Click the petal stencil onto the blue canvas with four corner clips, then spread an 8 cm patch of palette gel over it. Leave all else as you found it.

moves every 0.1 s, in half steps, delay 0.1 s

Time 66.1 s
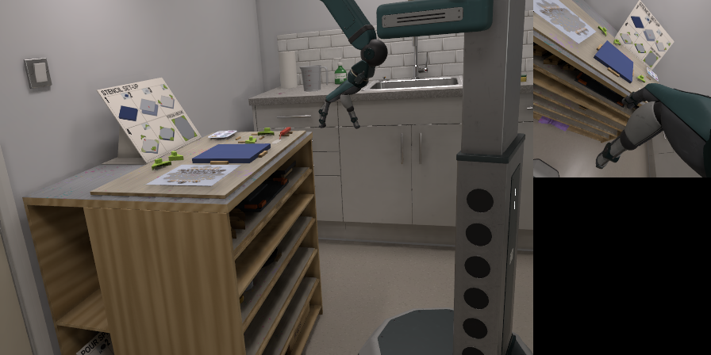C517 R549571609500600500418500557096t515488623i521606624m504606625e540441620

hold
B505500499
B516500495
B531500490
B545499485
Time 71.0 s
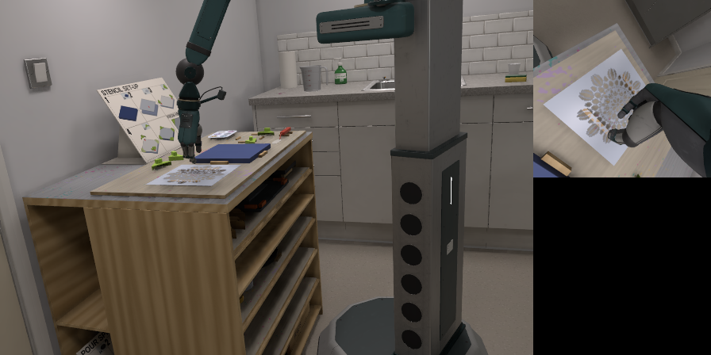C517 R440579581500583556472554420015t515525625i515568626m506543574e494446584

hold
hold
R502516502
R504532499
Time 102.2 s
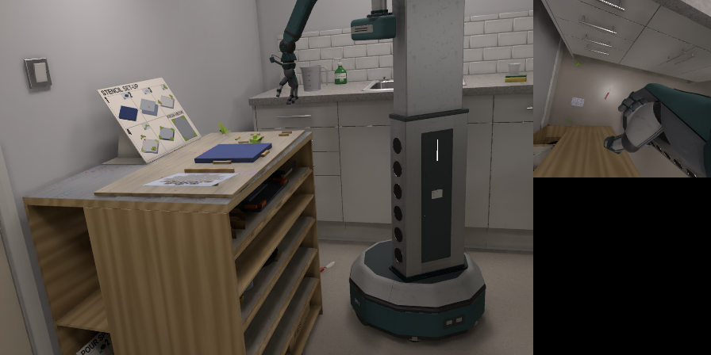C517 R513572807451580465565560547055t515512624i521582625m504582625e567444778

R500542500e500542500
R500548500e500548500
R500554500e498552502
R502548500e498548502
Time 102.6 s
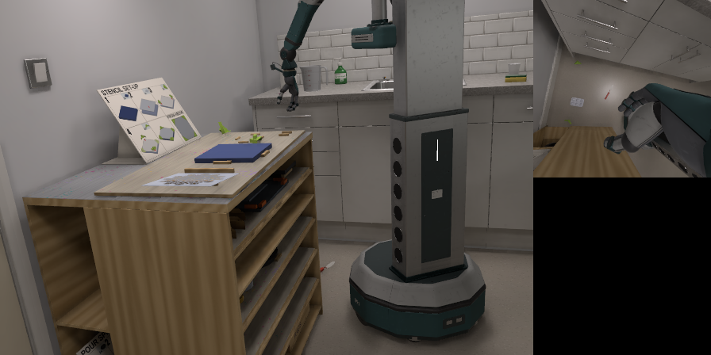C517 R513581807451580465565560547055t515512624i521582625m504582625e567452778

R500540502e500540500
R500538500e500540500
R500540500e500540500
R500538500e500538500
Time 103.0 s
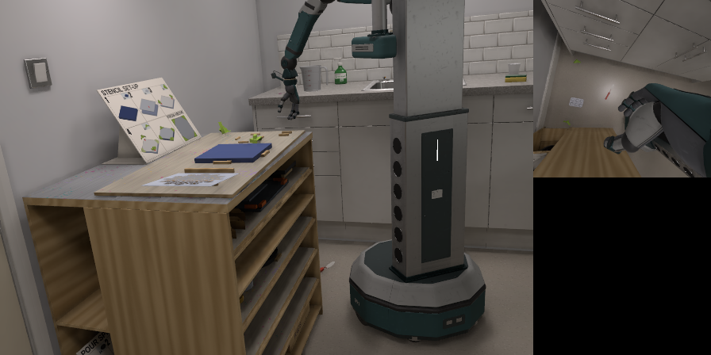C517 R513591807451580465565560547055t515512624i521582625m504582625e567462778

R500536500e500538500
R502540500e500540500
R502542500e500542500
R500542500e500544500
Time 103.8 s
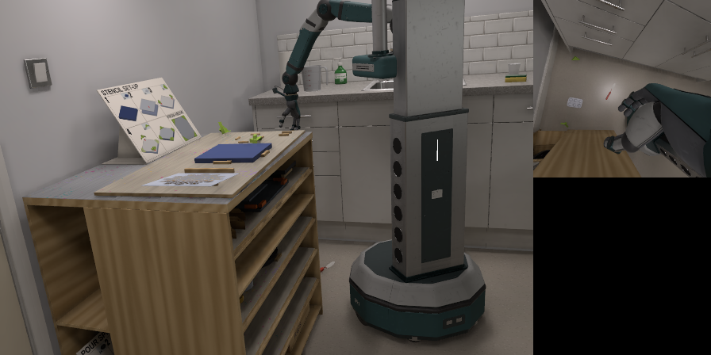C517 R513609807451580465565560547055t515512624i521582625m504582625e567480778

R500544500e500546500
R500546500e500546500
R500546500e500546500
R500546500e500546500
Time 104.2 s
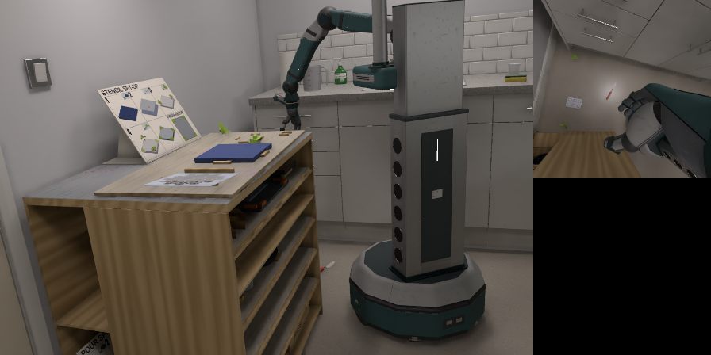C517 R513620807451580465565560547055t515512624i521582625m504582625e567492778

R500548500e500546500
R500542500e500542500
R500540500e500540500
R502540500e500540500
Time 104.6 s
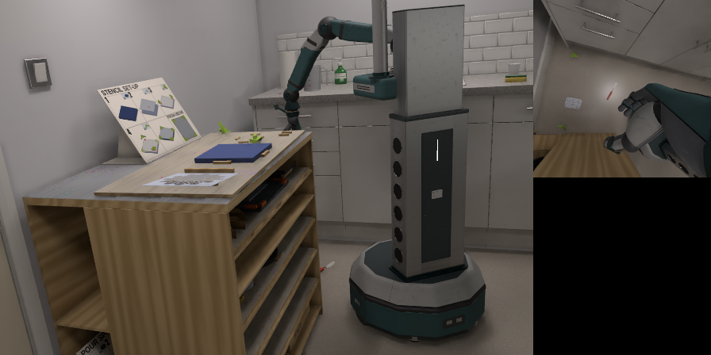C517 R513628807451580465565560547055t515512624i521582625m504582625e567499778

R502542500e500542500
R500542502e500542500
R500540500e500540500
R500538500e500538500
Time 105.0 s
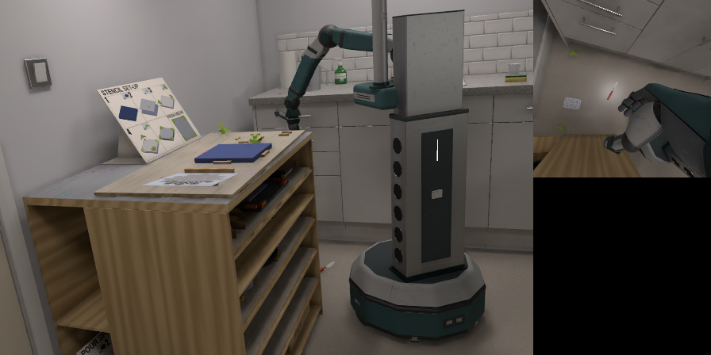C517 R513637807451580465565560547055t515512624i521582625m504582625e567508778

R500536500e500536500
R500536500e500536500
R500534500e500536500
R500536500e500538500
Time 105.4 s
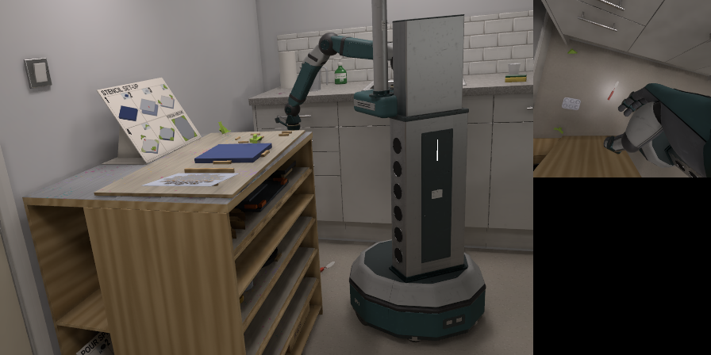C517 R513645807451580465565560547055t515512624i521582625m504582625e567516778

R500540500e500540500
R502540500e500540500
R500542500e500542500
R500540500e500540500
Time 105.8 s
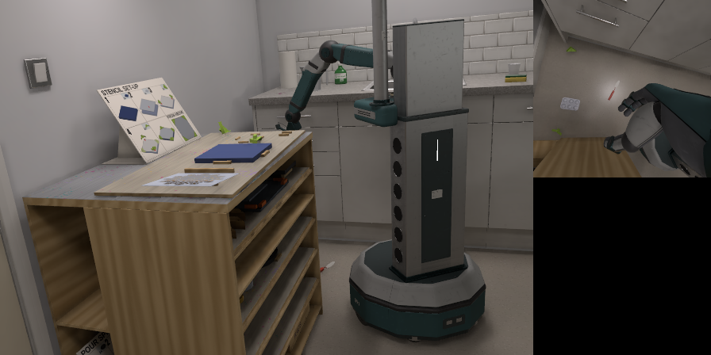C517 R513653807451580465565560547055t515512624i521582625m504582625e567524778

R500538500e500540500
R500538500e500540500
R500540500e500540500
R500536500e500536500
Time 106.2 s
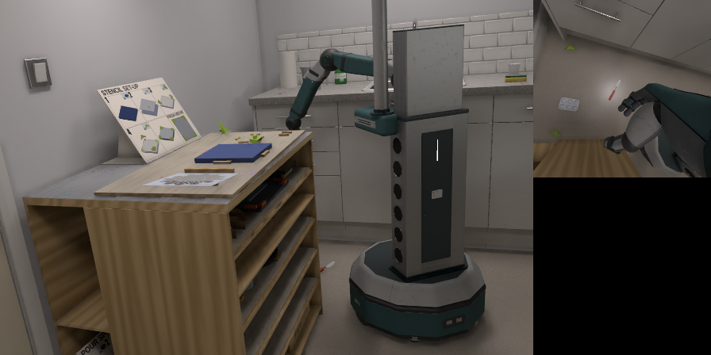C517 R513661807451580465565560547055t515512624i521582625m504582625e567532778

R500528500e502530500
R500520500e504524499
R500514500
R502508500
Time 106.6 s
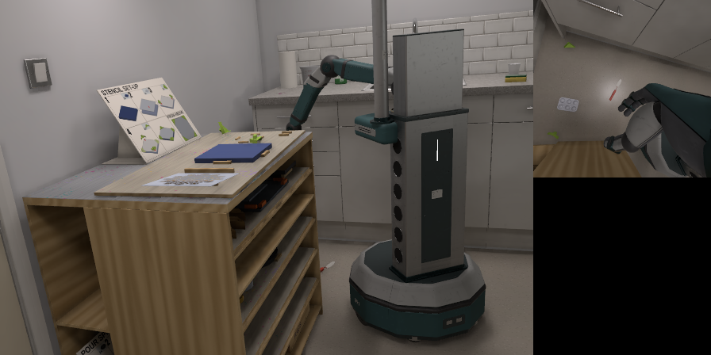C517 R513667807451580465565560547055t515512624i521582625m504582625e567539778

hold
hold
hold
hold
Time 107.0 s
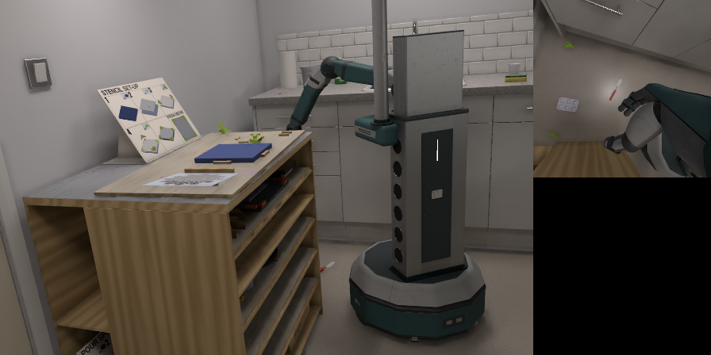C517 R513668807451580465565560547055t515512624i521582625m504582625e567540778

R500502500
R500508500e500508500
R500514500e500516500
R500522500e500522500
R500528500e500528500
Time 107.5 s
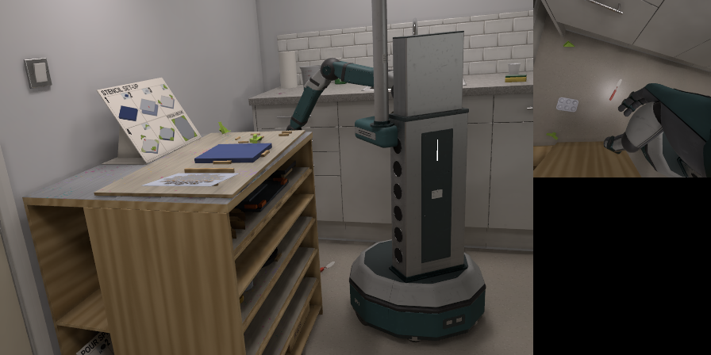C517 R513670807451580465565560547055t515512624i521582625m504582625e567541778

R500534500e500536500
R500540500e500542500
R500546500e500546500
R500552500e498552502
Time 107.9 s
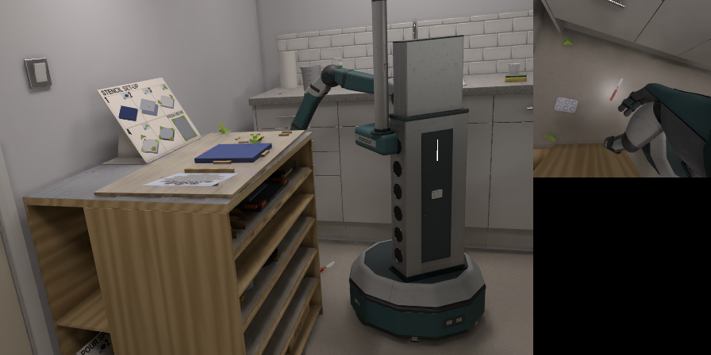C517 R513678807451580465565560547055t515512624i521582625m504582625e567548778

R500554500e498552502
R500548500e498548500
R500542500e500544500
R500544500e500544500
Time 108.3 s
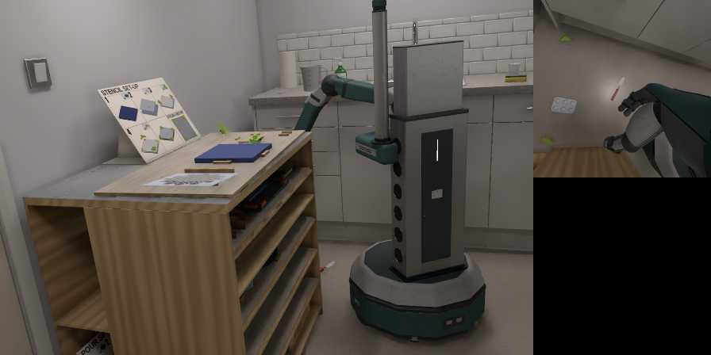C517 R513689807451580465565560547055t515512624i521582625m504582625e567559778

R500544500e500544500
R500544500e500544500
R500544500e500544500
R500542500e500542500
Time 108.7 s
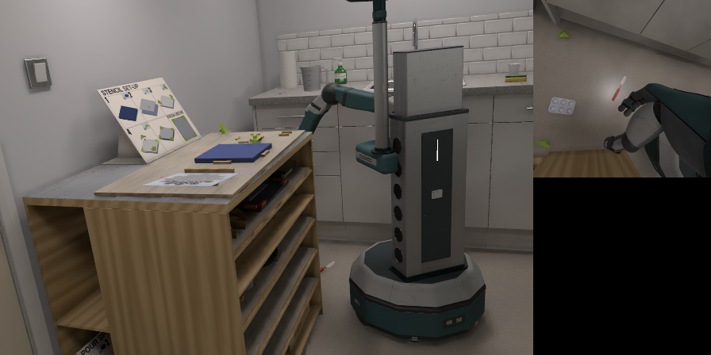C517 R513698807451580465565560547055t515512624i521582625m504582625e567568778

R500540502e500540500
R502540500e500540500
R502540500e500540500
R500540500e500540500
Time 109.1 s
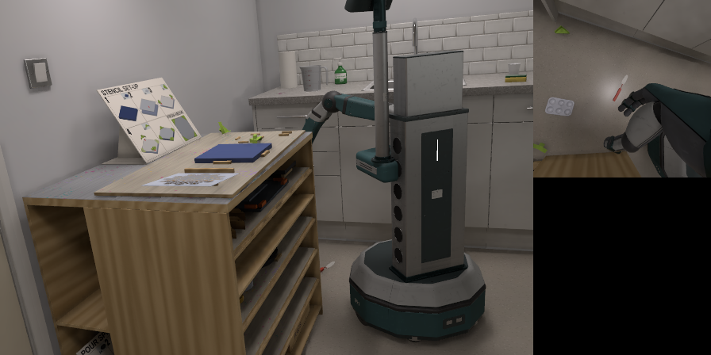C517 R513707807451580465565560547055t515512624i521582625m504582625e567577778

R498538500e500540500
R500540500e500542500
R500544500e500544500
R500544500e500544500
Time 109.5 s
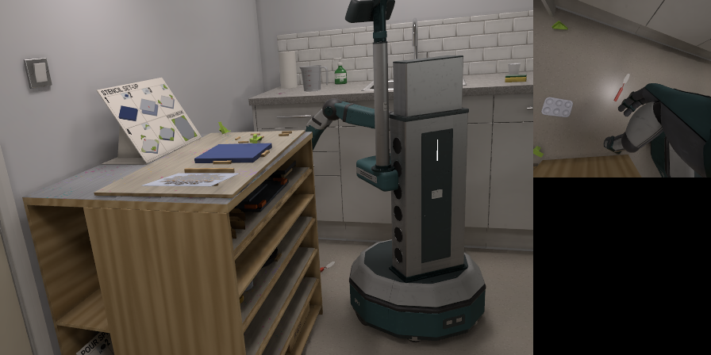C517 R513716807451580465565560547055t515512624i521582625m504582625e567586778

R500542500e500542500
R500540500e500540500
R500540500e500540500
R500540500e500540500
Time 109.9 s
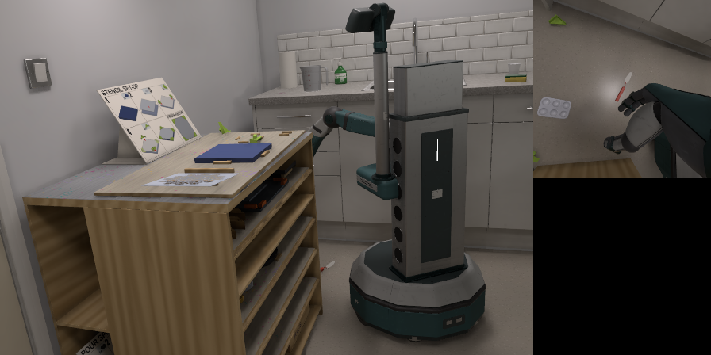C517 R513725807451580465565560547055t515512624i521582625m504582625e567595778

R502538500e500538500
R500538500e500538500
R500538500e500538500
R500538500e500538500
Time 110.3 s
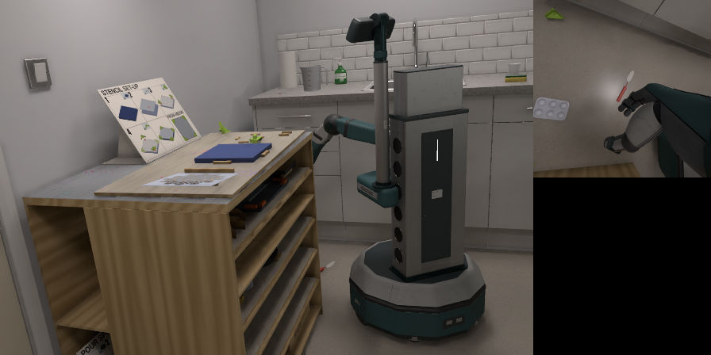C517 R513733807451580465565560547055t515512624i521582625m504582625e567603778

R500536500e500538500
R500538500e500540500
R500540500e500542500
R500544500e500544500
